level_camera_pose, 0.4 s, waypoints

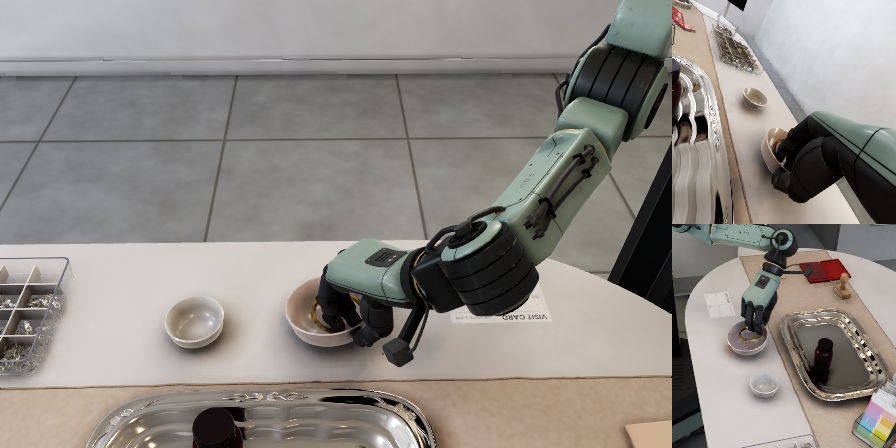R 24 620 472, -8 99 9, -68 -12 72, 8, tips 20 40 147, 30 71 149, 8 64 149, -13 48 74. Camera 674, 0 68 73, 100 0 0
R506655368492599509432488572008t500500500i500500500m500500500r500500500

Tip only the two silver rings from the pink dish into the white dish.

R506650368482596520434473570000t501520493i499492498m499486493r500501496
